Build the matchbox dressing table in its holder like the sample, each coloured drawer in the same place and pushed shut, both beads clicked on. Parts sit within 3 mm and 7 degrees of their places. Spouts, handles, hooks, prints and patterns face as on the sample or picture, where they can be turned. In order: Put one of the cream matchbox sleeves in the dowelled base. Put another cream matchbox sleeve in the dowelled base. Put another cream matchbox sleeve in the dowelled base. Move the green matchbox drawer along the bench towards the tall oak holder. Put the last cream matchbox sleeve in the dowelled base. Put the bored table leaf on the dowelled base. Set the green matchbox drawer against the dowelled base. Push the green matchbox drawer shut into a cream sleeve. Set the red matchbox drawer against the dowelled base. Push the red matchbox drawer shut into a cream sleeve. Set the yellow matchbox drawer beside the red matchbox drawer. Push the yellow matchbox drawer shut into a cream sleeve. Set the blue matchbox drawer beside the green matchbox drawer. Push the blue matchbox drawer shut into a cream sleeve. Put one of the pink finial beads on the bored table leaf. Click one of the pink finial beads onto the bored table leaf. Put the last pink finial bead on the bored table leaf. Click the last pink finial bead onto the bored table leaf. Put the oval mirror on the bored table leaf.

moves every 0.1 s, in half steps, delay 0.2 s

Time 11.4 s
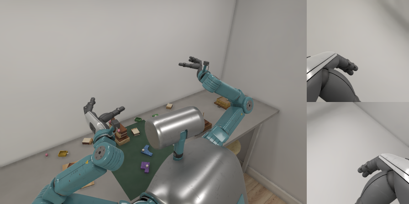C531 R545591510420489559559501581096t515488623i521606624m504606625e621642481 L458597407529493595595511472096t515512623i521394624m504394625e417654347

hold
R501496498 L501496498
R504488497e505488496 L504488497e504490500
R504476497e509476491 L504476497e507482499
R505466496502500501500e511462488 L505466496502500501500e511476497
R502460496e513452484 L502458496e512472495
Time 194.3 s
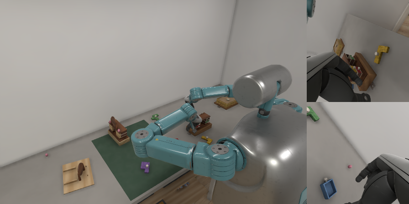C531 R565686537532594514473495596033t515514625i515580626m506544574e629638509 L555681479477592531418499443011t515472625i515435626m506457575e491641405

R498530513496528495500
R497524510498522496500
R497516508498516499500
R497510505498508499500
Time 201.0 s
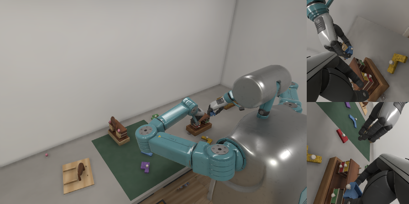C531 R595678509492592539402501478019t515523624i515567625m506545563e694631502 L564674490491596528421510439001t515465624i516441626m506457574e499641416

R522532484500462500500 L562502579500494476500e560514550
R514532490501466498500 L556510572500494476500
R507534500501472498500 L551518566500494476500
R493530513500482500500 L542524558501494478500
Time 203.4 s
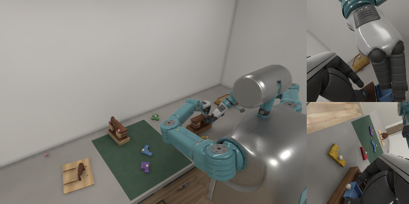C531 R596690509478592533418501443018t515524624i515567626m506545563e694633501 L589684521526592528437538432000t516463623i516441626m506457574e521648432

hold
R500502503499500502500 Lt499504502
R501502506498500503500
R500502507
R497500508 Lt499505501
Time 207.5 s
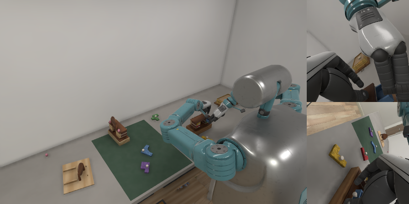C531 R596691509478592532419500442017t515525624i515569625m506544574e695634501 L589684521526592528437539432001t515465625i516441626m506457574e521648432

R497500505500498500500t500499500i500499500
R494500508t500500499
R493500510500500500500t501506499i501494499m500500498
R492500511t501512497i501488497m500500497
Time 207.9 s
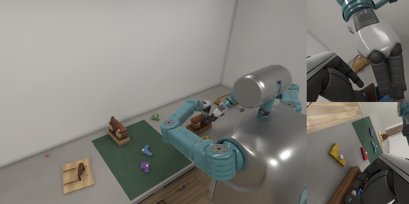C531 R596691510478592532419501441010t515529624i516564625m506544574e694634501 L589684521526592528437538432001t515465624i516441626m506457574e521648432

R491500513t501514496i502486495
R487502518m500500497
R486502520m500500497
R486500520m500500497
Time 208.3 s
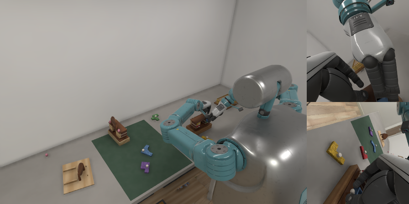C531 R594690512478592531419500441008t517531624i516563625m506544571e693634502 L589684521526592528437539432001t515465624i516441626m506457574e521648432

R489500519m500500497
R490500517 Lt500507502
R492502514m500500497
R495502511
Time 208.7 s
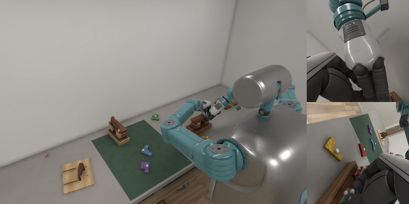C531 R592690515478592531419500441008t517531624i516563625m507544567e690635504 L589684521526592528437538432001t515465624i516441626m506457574e521648432

R496500509502502501500m500500497
Lt500507501
hold
R497502508i501487496m500501498
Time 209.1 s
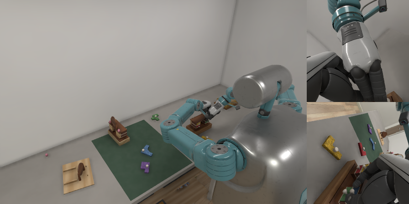C531 R591690515478592531419500441008t517531624i516563625m507544564e689635504 L589684521526592529437538432001t515465624i516441626m506457574e521648432

R502502501t499512496i501488496m500501500
R509502491t498506498i500494498m500500504 L499506502
R514500483t498500500i499500500m500499506 L500502500
R519500477t499498501i499503501m500499509 L500498500
R515500479 L501492498e496484502
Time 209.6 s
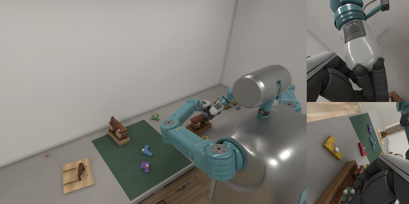C531 R592691514478592532419500442007t515531624i516562624m507544565e690635504 L589684521526592528437538432002t516466624i516441626m506457574e521648432

Rm500500505 L500484500t499504501
L500482500t500499500
Lt500495499
L500496500t501494499
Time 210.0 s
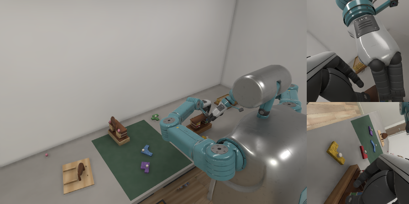C531 R595691511478592532419500442011t515529625i515566626m507543573e693634502 L589682521526593528437538432007t515471626i516441626m506457574e521645433

Lt500495499
hold
Rt500504500i500496500 L500502500
R495500507t501506499i501495499 L500510500498500499500
R492500511499500502500t500503500i500496500e488494506 L498518499
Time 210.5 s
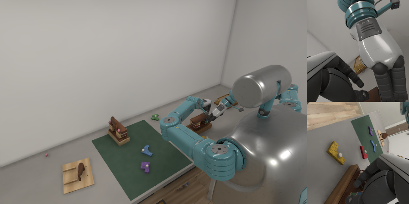C531 R595691511478592532419500442011t515529625i515566626m507543574e693634502 L589681521526592528437538432001t515465624i516441626m506457574e521645433

R490500515i500498500 L498518499
R490500515 L498514499
L500510500499500502500
R498500503 L500508500
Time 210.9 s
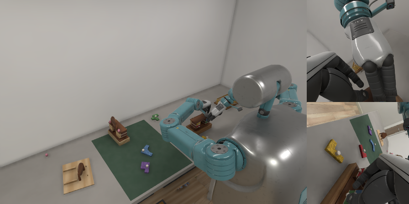C531 R593690513477592532419500442005t515532625i515562626m507543574e692633503 L589683521526593527437538432001t515465624i516441626m506457574e521646433

L502508501
Lt500503501
hold
Lt500504501
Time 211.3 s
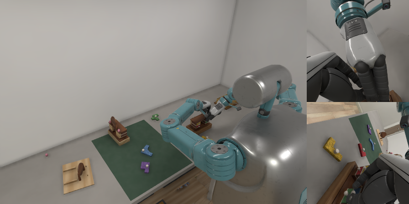C531 R593690514477592532419500442006t515532625i515561626m507543574e691634503 L589684521526593527437537432000t515462624i516441626m506457574e521647433

L500506500500500500500t500505501
R498502503500502500500
R494502508
R492502511 Lt499506502
R492500511
R493500513 Lt500507502
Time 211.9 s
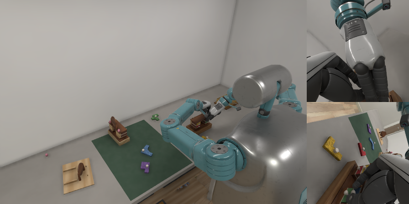C531 R592691515477592532418500443006t516532625i515561626m507543574e690634504 L589684521526593527437538432000t515462624i516441626m506457574e521647433

Lt500507502
Rt498500499
Ri499501500
Rt497500499i499502500 Lt500508501
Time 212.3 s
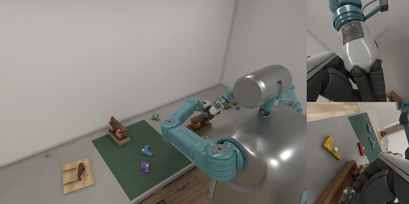C531 R592691515478592531418500442005t517532625i516561626m507543574e689634504 L589684521526593527437538432000t515463624i516441626m506457574e521647433

R497500508t497498500i499504500
R504500498t497496500i499507500
R512500487t496495500i498508500 L500504500t500508502
R518502478t497495500 L498500499t499508502
R517502476t500498500i500501500 L498494499
R510500485t501500500i500498500 L498486499
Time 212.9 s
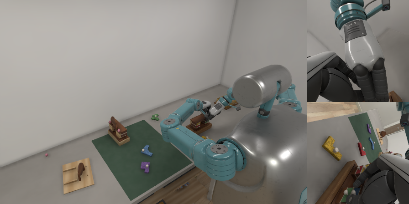C531 R593691514477592532418500443012t514528624i515567625m507544574e692634503 L589684521526593527437538432001t516465624i516441626m506457574e521646433

Rt502501500 L500482500
Ri500498500 L500486500t500497500
Lt501494499
hold
